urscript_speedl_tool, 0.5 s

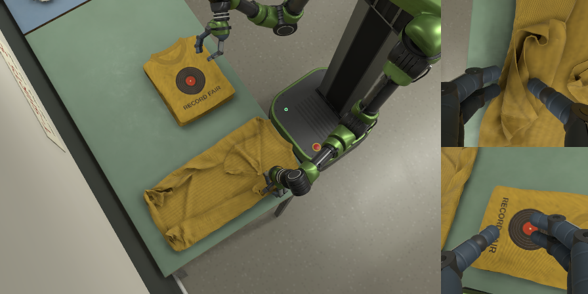R -80 1664 894, -49 69 -53, -74 0 67, 34, tips 0 -26 145, 12 25 146, -12 25 146. L 187 1879 412, -11 99 -9, -64 0 77, 30, tips 0 23 146, 12 -23 147, -12 -23 147. Base. Camera 2715, -1 96 29, 100 1 0

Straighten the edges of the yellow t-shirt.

speedl(in_tool([0.000, 0.000, 0.000, 0.00, 0.00, 0.00]), a=5) # right
rq_move(186) # right
set_thumb([0.000, 0.000, 0.000]) # right
set_index([0.000, 0.000, 0.000]) # right
set_middle([0.000, 0.000, 0.000]) # right
speedl(in_tool([0.000, 0.000, 0.000, 0.00, 0.00, 0.00]), a=5) # left
rq_move(234) # left
set_thumb([0.000, -0.020, 0.000]) # left
set_index([0.000, 0.016, 0.000]) # left
set_middle([0.000, 0.019, 0.000]) # left
set_base([0.000, 0.000, 0.000])
